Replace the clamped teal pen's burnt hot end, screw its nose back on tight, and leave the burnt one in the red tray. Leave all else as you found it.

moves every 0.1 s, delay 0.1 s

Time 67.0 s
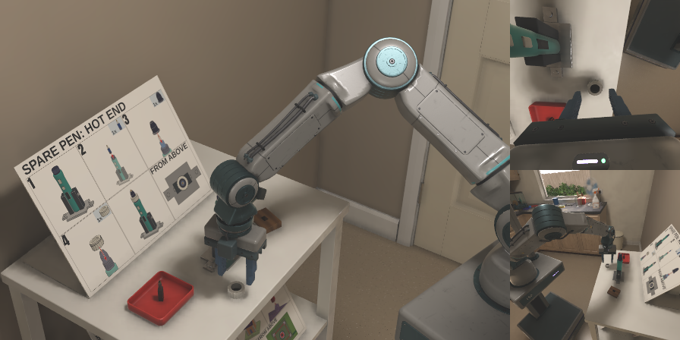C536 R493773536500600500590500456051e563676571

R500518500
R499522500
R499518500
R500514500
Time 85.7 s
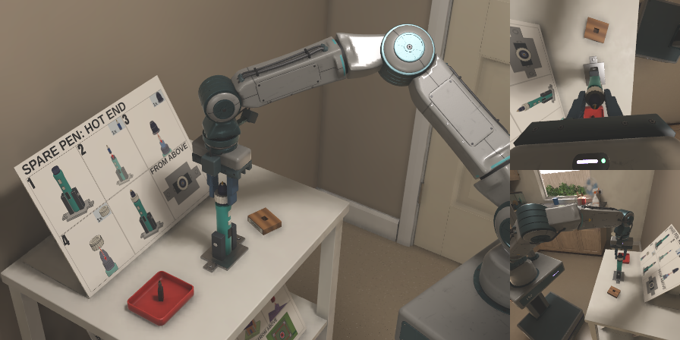C536 R486747565500600499567500426033e572671577

R500499500501561500500e500488486
R500499500501561500500
R500499500501562500500
R500499500501562500500
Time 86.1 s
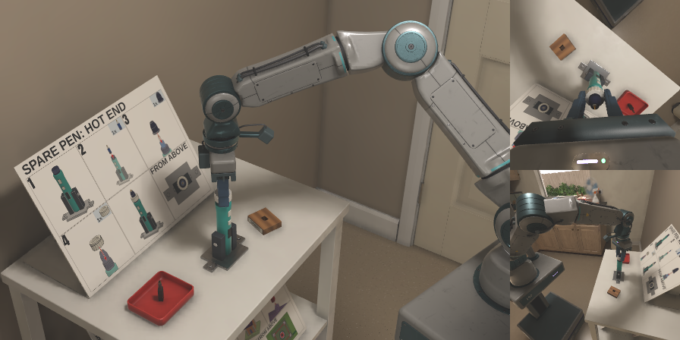C536 R486747565500600499485499401033e571666570

R500499500501561500500e499490485
R500499500501561500500
R500498500501562500500
R500498499501562500500
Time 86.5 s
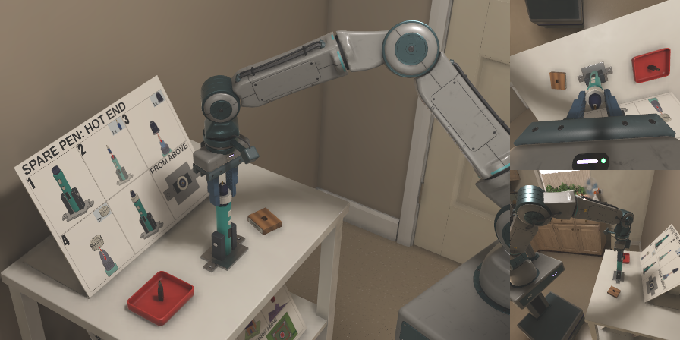C536 R486747565500600500414500449033e570662564

R499498499500561500500e497493485
R499498499500561500500
R499498499500562500500
R499498499500562500500
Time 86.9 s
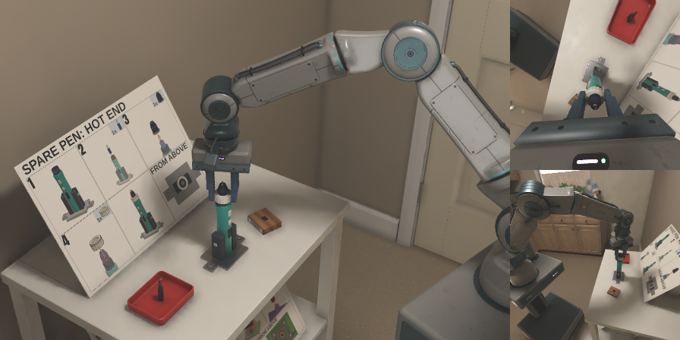C536 R487747565500600500406500534033e569659557

R499498499500561500500e497495485
R499498499500548500500
R499498499500525500500
hold
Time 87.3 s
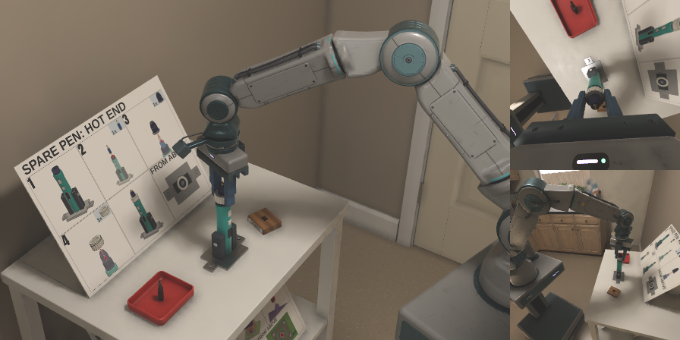C536 R487747565500600500446500584033e568657552

hold
R499498499500499500510
R499498499500499500509
hold
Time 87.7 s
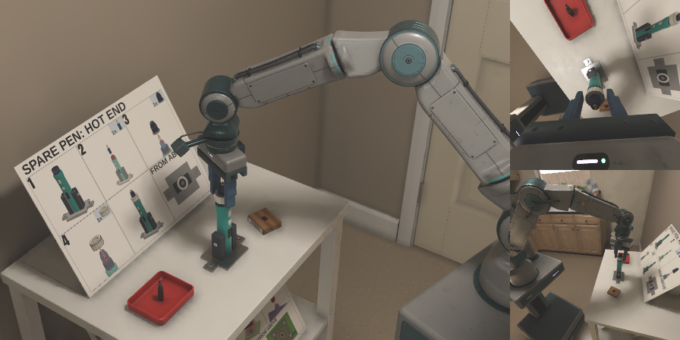C536 R486747565500600500446500584042e568657552

R501500501500500500500
R501500501500496500500
R501500500500475500500
R500501500500453500500
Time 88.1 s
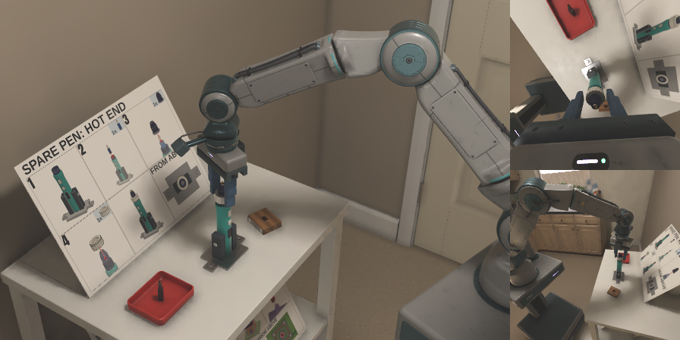C536 R486747565500600500435500576042e568657553

R500501500500441500500e503506517
R500500501500438500500
R501500501500438500500
R500500500500438500500
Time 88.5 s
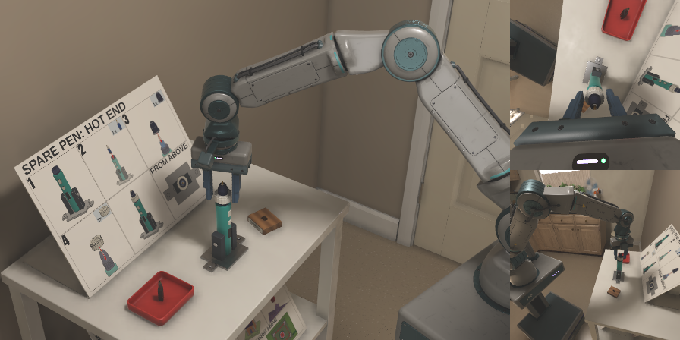C536 R486747565500600500400500500042e570660560

R500500500500438500500e502508518
R500500500500438500500
R501500500500438500500
R501500500501438500500e502511517
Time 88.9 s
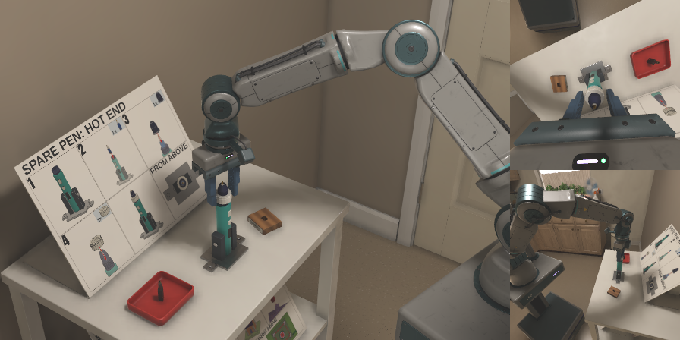C536 R486747565499600499437499422042e571663566

R500500500501438499500
R500501501500438499500
R500500500500438500500
R501500500500438500500e501513517
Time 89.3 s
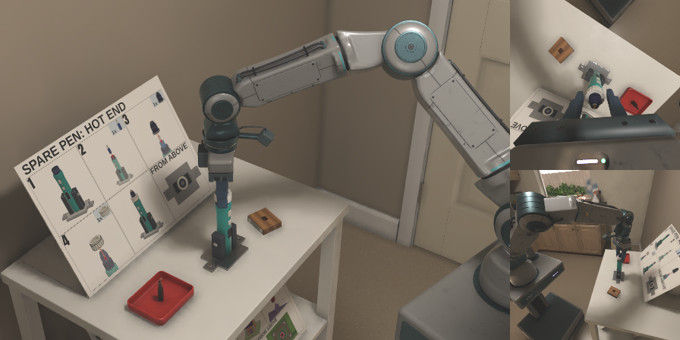C536 R486747565500600500521500402042e571667573

R500500500500438500500
R500501500500438499500
R500501500500438500500e500515514
R500500500500438500500
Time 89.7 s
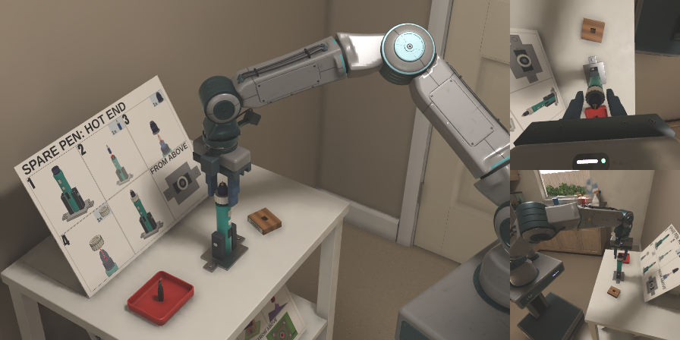C536 R486747565500600500589500455042e572673579

R500500501500438500500
R500500499500442500500e499514511
R501500500500463500500
R501501501500485500500
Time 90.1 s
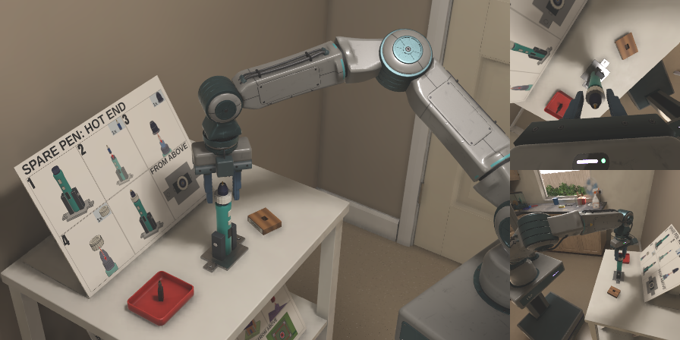C536 R486747565499600500596501528042e572679584

hold
R500500499
R500500500500501500484
hold
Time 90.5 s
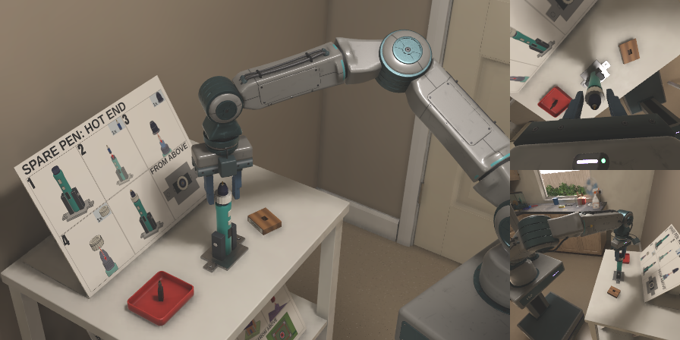C536 R486747565499600500595501530037e572679584

hold
hold
R500499500500504500500
R500499500500524500500
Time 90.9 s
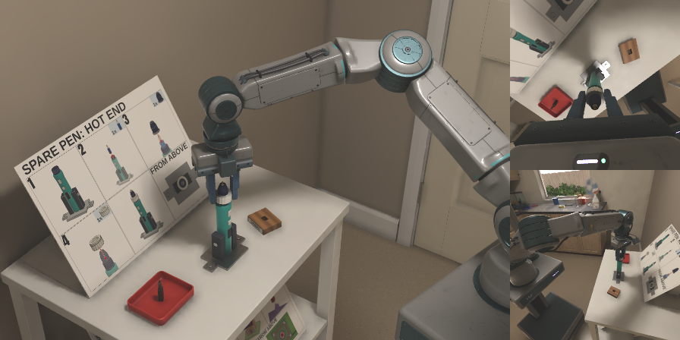C536 R486747565499600500596500528034e572679583

R500499500500546500490
R500499500500558500500e500487489
R500499500500561500500
R500499500500561500500
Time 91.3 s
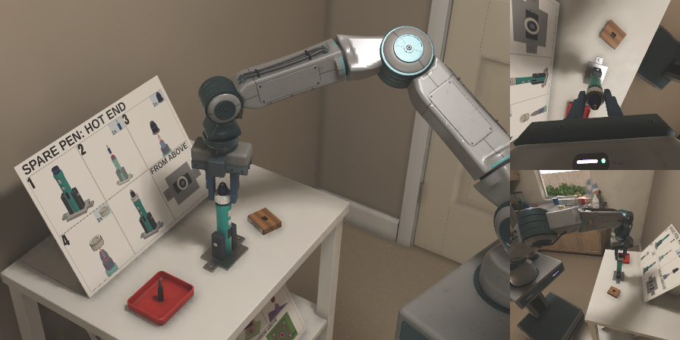C536 R486747565500600500594500466034e572675580

R500499500500561500500e500487487
R500499500500561500500
R500499500500561500500
R499499500501561500500e499489486
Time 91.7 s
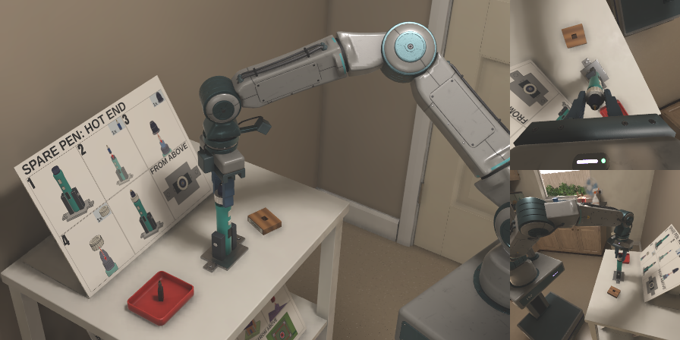C536 R487747565500600499524499403034e571668573

R499499500501561500500
R499499500500561501500
R499498500501561501500
R499498500501560500500e498490484
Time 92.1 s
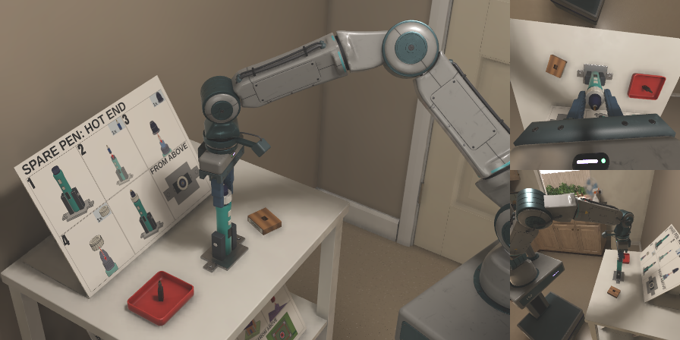C536 R487747565500600499450499414034e571665569

R499498500500560500500
R499498500500561500500
R499498500501561500500
R499498500501561500500e498494485
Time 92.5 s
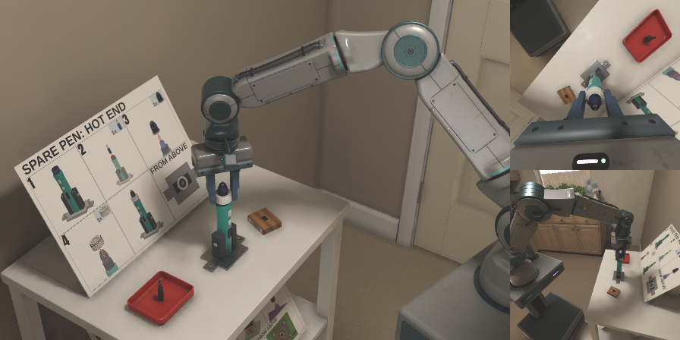C536 R487748565500600499400500493034e569660560

R499498499500559500500
R499498499500552500500
R499498499500543500500
R499498499500534500500
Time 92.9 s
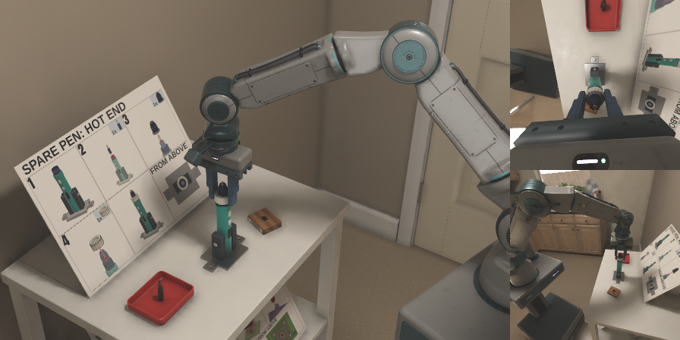C536 R487748565500600500422500563034e568658555

R499498499500528500500
R500498500500522501500
R500498500500517501500
R501498500500513500500
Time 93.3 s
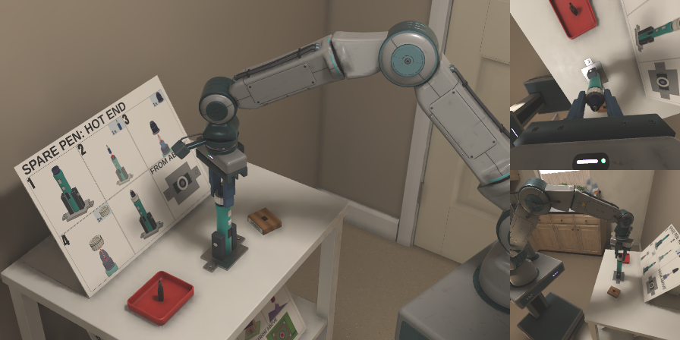C536 R486748565500600499446500584034e568658552

R501498500501511500500
hold
hold
R502498500500502500500
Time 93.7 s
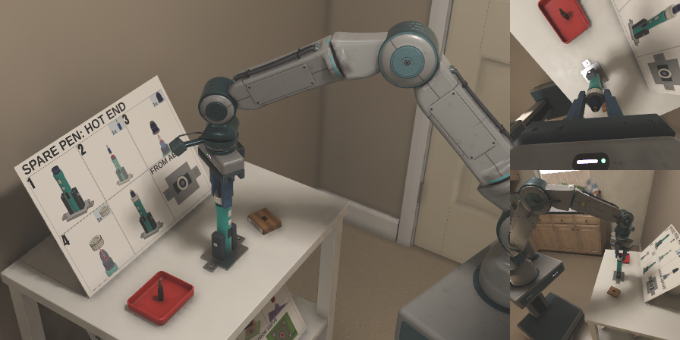C536 R486748565499600500454500589034e567657551

hold
R502498500500501499522
R502498500500501499500
R501499500
hold
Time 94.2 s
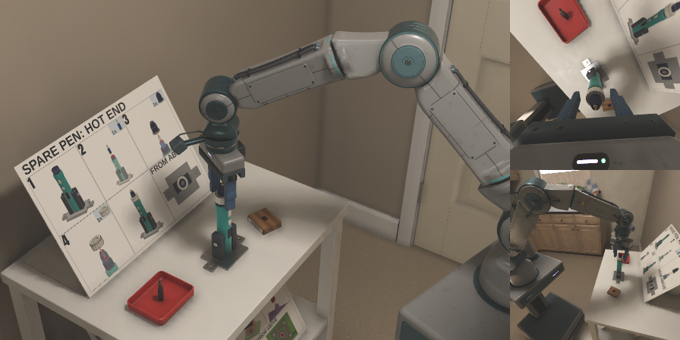C536 R486747565500600500455500589056e568657551

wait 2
R500498500
R500488500
R501476500500500501500
R501465500501500502500e513489498
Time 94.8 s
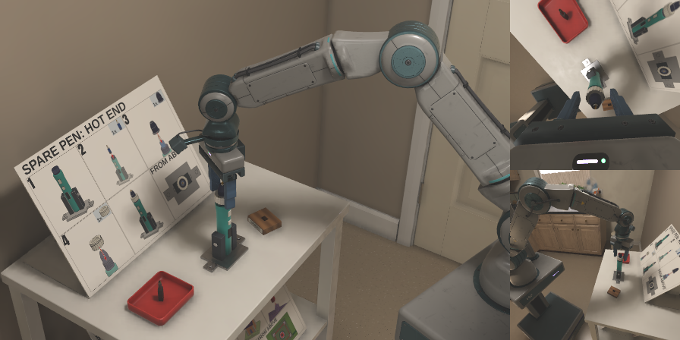C536 R486744565500600500455500589056e569656550

R502458500501500505500
R508459498502500509500
R516464495504500513500
R525470492505500515500
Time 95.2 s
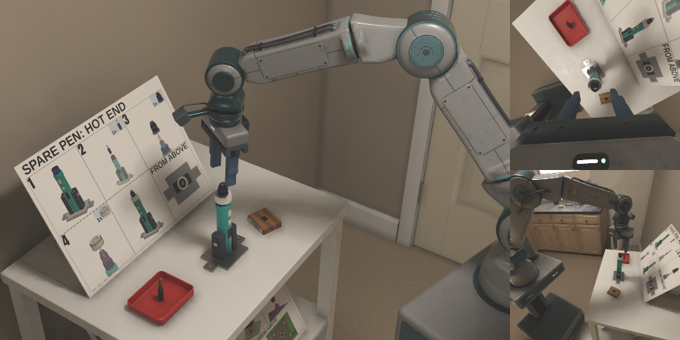C536 R488728565490600503456493589056e580646547

R530477492504500515500
R528483493503500511500
R521488494502500507500
R510494497501500503500
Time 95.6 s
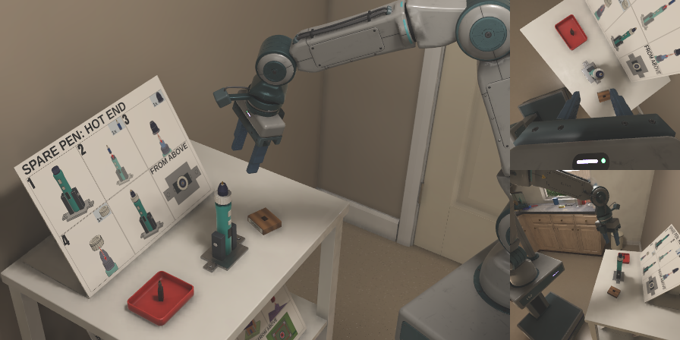C536 R499719561472596509458480589056e599636538

hold
R500501500500500500500
R500501500
hold
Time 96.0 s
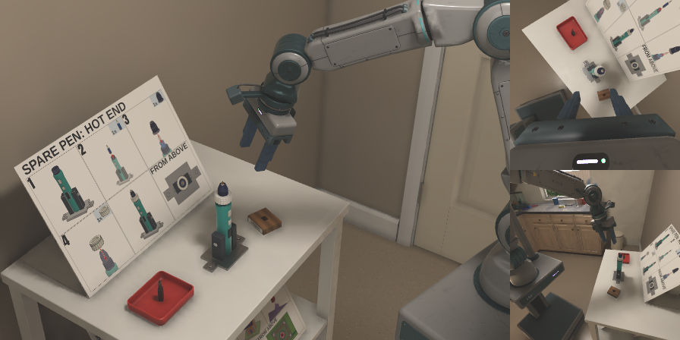C536 R501719561470595509458478588056e600635537

hold
hold
hold
hold
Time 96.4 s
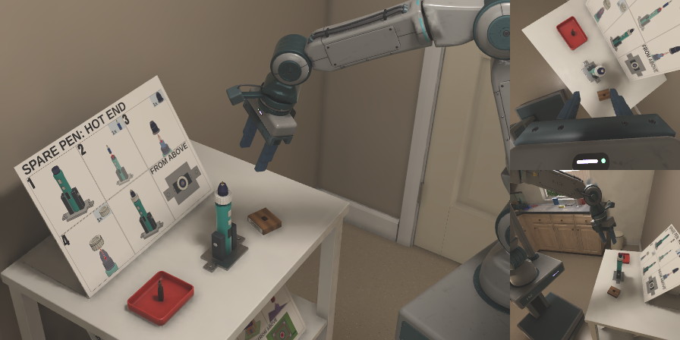C536 R501718561470595509458478588056e600635537

hold
hold
hold
hold
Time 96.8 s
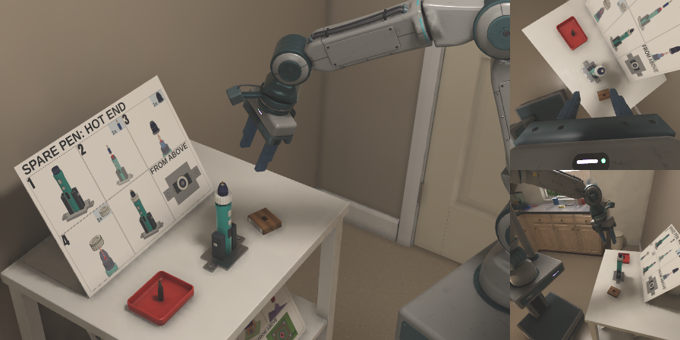C536 R501718561470595509458478588056e600635537

done
